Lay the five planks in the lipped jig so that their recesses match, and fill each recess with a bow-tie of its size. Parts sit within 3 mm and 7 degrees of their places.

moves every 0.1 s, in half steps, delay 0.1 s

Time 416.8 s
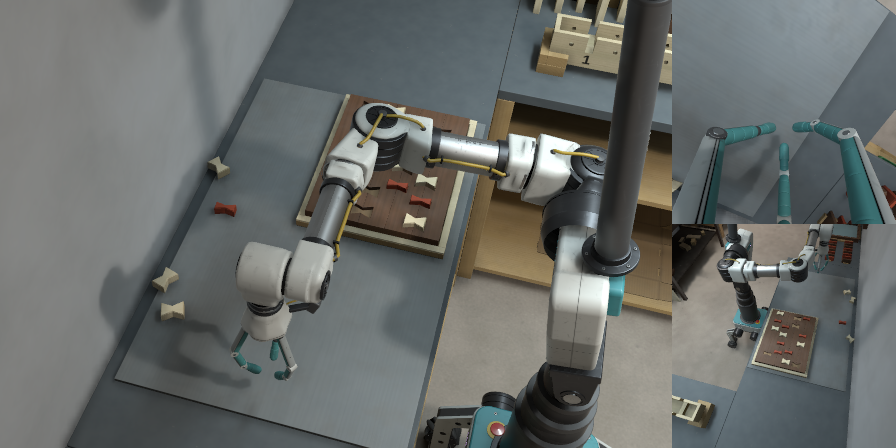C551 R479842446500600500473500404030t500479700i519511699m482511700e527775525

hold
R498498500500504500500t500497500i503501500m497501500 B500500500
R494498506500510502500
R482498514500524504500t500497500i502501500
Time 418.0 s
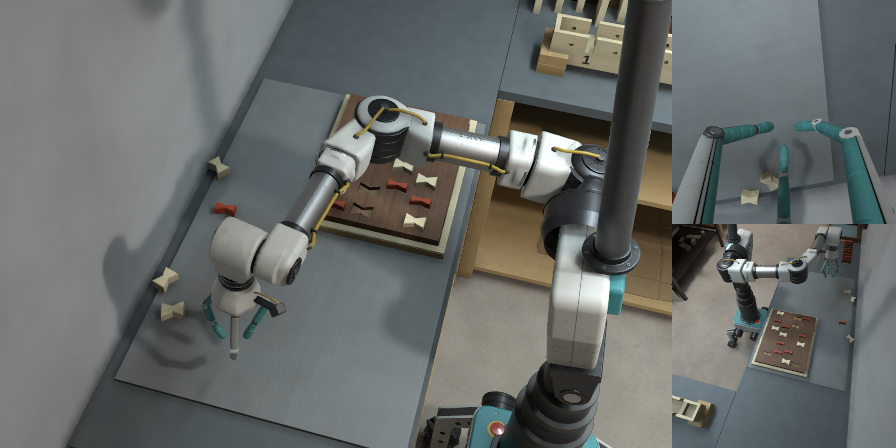C551 R459842461490599503410492458036t500476700i521512699m479512700e527774528

R433498553492588514500e500506504
R433498553490588514500e500506502
R433498555490586514500e498506496
R433500553488586516500
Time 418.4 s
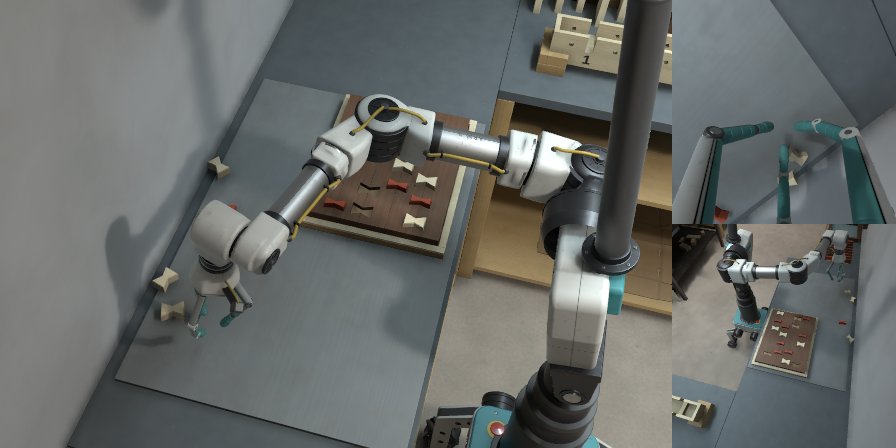C551 R448842470485599504401485503036t500476700i521512699m479512700e528775529

R435498551488586516500
R437498553486586516500
R437498551486584516500
R443502545486574516500
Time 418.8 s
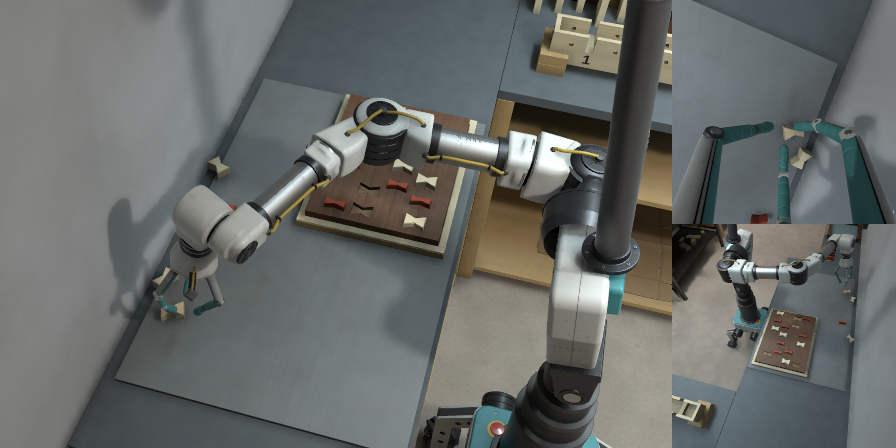C551 R435842481478597506421479558036t500476700i521512699m479512700e527777528

R453508537488562514500e496512486
R468518525490544510500
R480526514494526506500
R492534506498512504500
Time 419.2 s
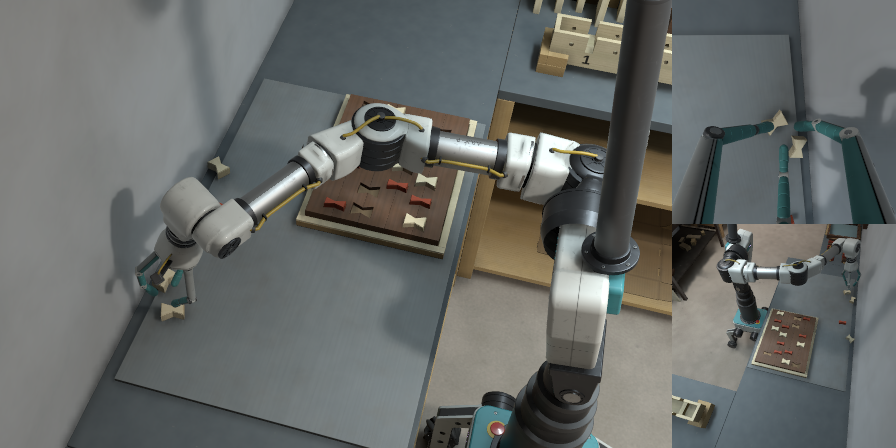C551 R428844486474596507443479579036t500476700i521512699m479512700e527778527

R498534500
R502526498
R502514498
R502506498
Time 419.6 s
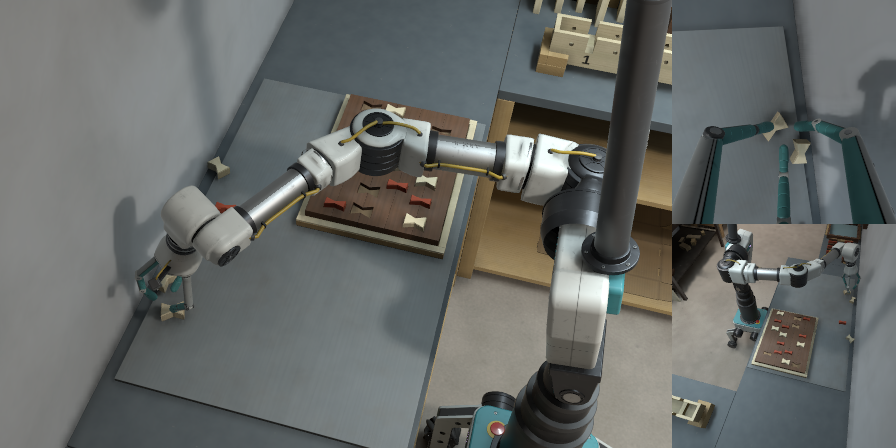C551 R427850487474596508446479581036t500476700i521512699m479512700e527782527

hold
hold
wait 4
R504494498
hold
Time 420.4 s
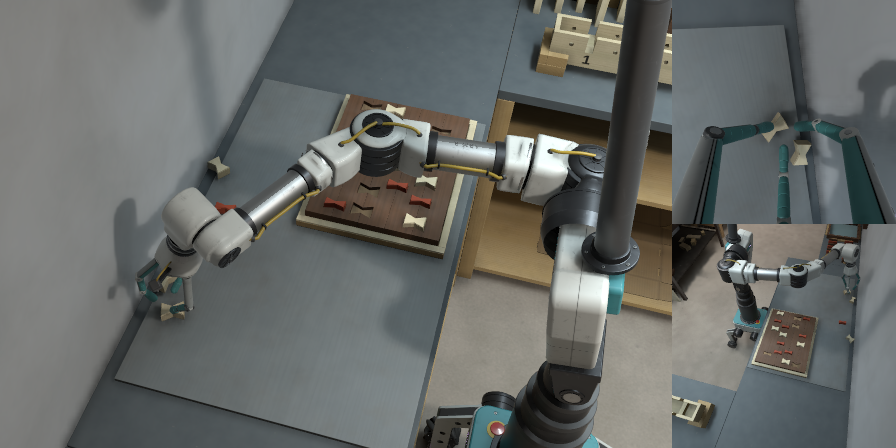C551 R427851487474596508446478581036t500476700i521512699m479512700e527782527

hold
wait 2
R502498496
R500498494
R500506490500502500500
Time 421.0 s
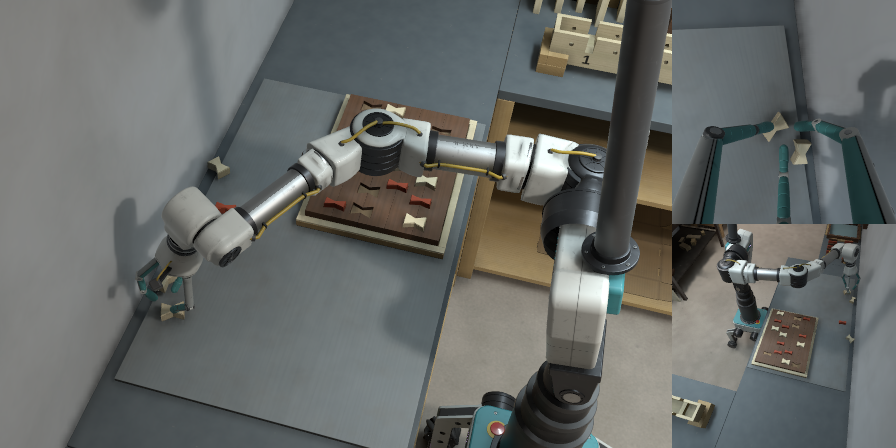C551 R427850487474596508446478581036t500476700i521512699m479512700e527782528

R498516486
R500530488
R500538494t500503500i498499500m503498500
R502534498t500505500i496498500m505497500
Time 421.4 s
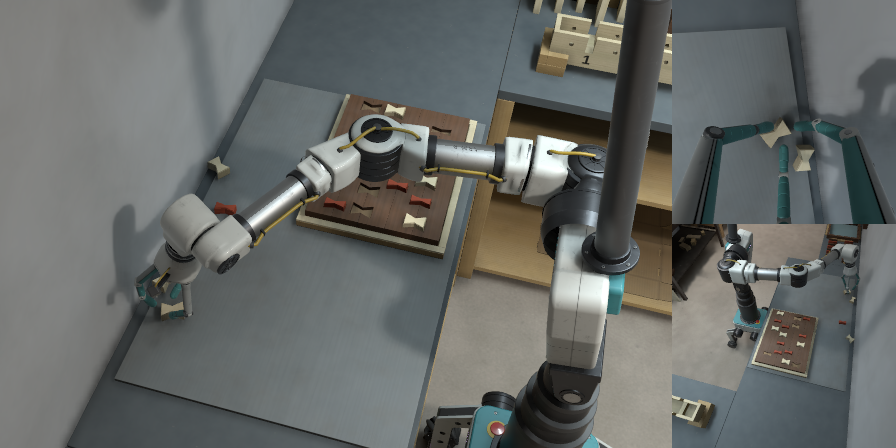C551 R426855485474596508447479582035t500476700i521512699m479512700e526785525

R502522500t500505500i496498500m505497500
R502510498t500505500i496498500m505497500
Rt500505500i496498500m505497500
Rt500505500i496498500m505497500
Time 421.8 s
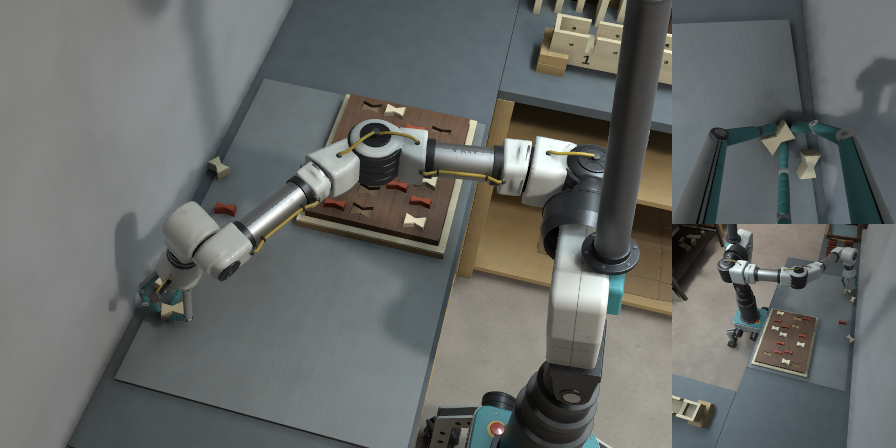C551 R426858485474596508447479582021t500483700i516509700m486508700e526787525

Rt500501500i496497500m502500500
Rt500504498i495497498m506497497
R502498498t500508497i490494496m511493495
R502492498t500512496i486492494m515491494
R502482498
R502460498t500510497e500478494
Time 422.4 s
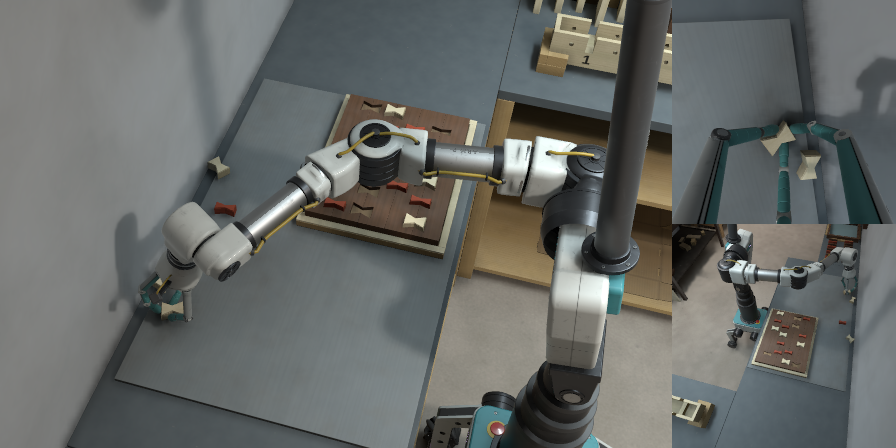C551 R426858485474596508447479582018t500485699i514508699m487507699e526787525

R504440498e500466494
R510422504502494498500
R520422510502486496500
R538438523504470492500
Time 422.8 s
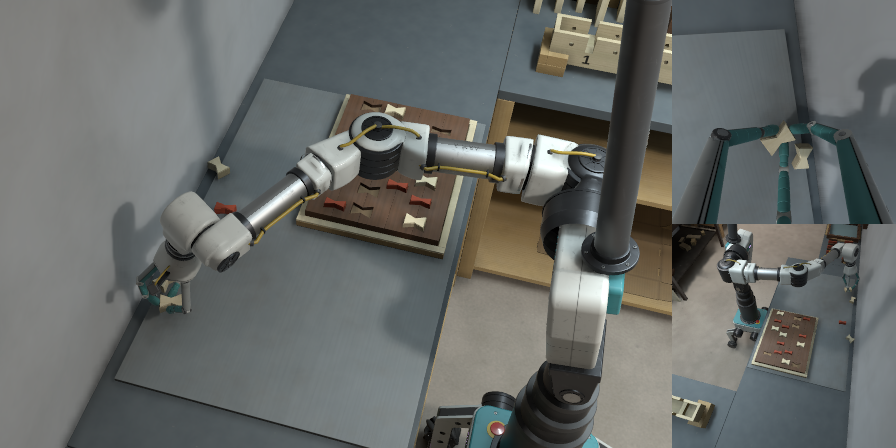C551 R427850485474596508446479581017t500485699i514508699m488507699e526782526

R561462539506452488500
R585480554510434484500e530486601
R601490564510422482500e540488613
R611496568510414480500e546494613
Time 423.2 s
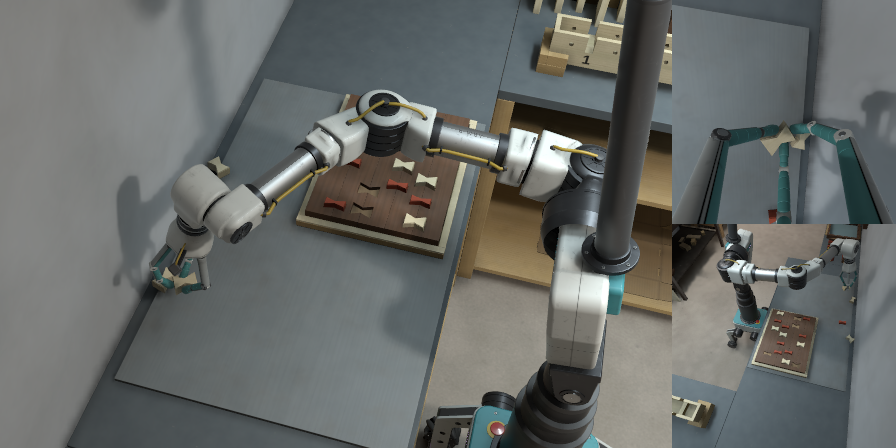C551 R436842491478597505426480565017t500485699i514508699m488507699e530777538

R613496568508410480500e552498609
R613498568504408482500e556502605
R611498570502410482500
R611496570500410484500
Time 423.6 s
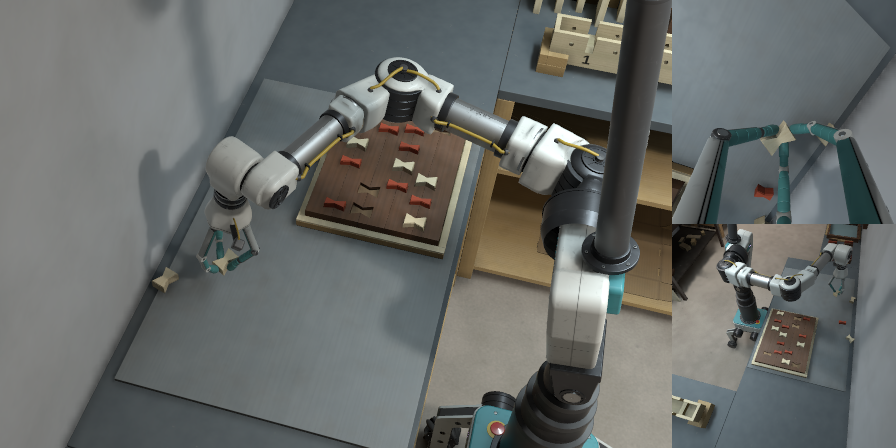C551 R458842504488599500401488510017t500485699i514508699m488507699e542776563

R611496570500410484500
R611498570498408486500m514490494
R611498570494408486500e576508579
R611498570492408488500
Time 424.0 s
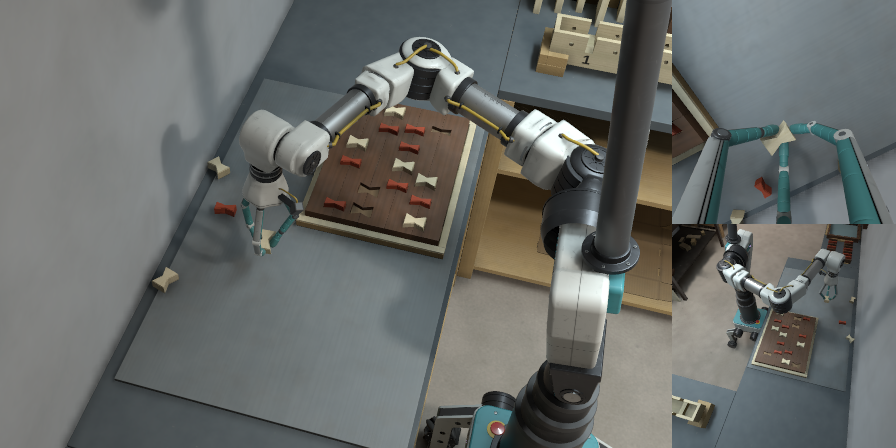C551 R475841515496600495407495464017t500485699i514508699m487507699e551777575

R611498570490408488500
R611498568488408490500
R611500568486408492500
R611498570484410494500
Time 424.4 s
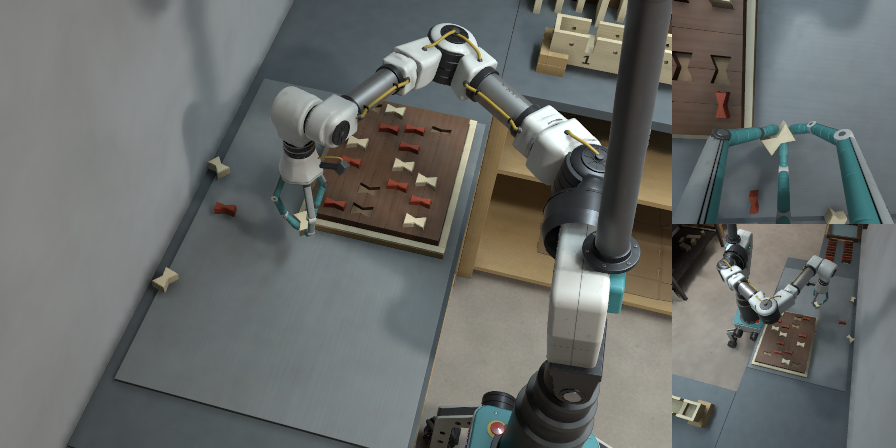C551 R498842529507599489445495417017t500485699i514508699m487507699e569780590

R611498570482410494500
R605498566480414494500e593512546
R597500560480422496500
R577506545484438498500
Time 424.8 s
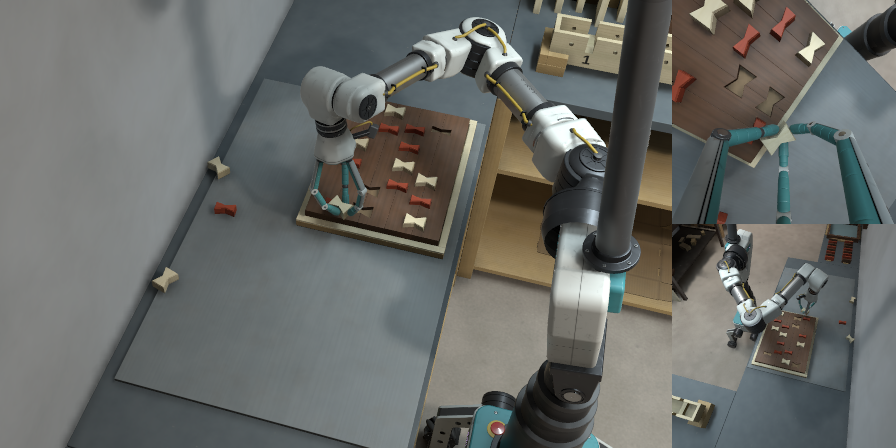C551 R515842540516598485488487402017t500485699i514508699m487507699e582783597

R555514531490456498500
R530522515494474498500
R512524506
R504518500
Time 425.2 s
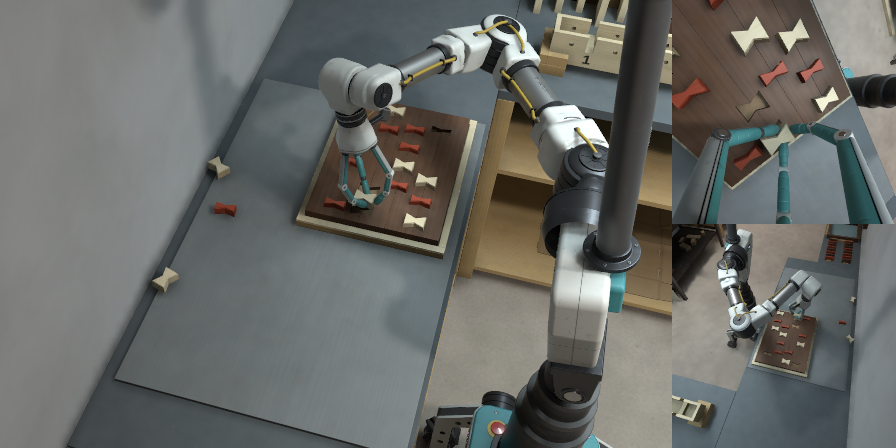C551 R526844546521596483518479404017t500485699i514508699m487507699e592785601

R502512498
hold
hold
hold
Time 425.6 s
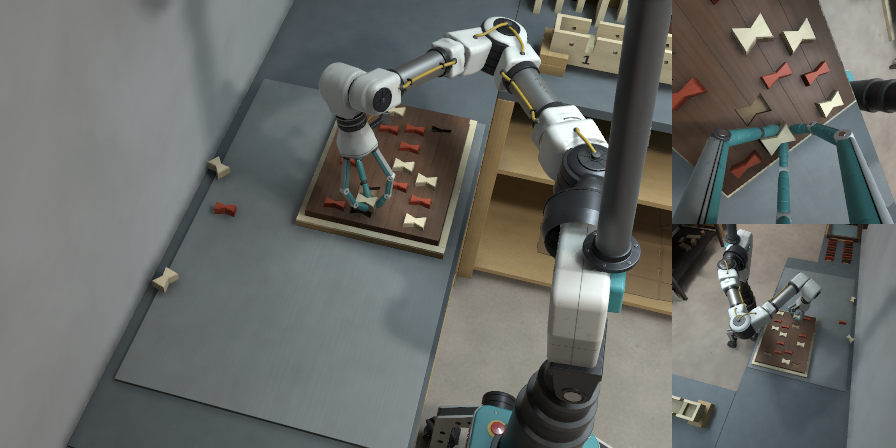C551 R527847547522596483520478404017t500485699i514508699m487507699e592786601

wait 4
R500498496
R498498496500498502500
R496498492498496502500
R494496492498492504500
R492498490498492504500
R492500492
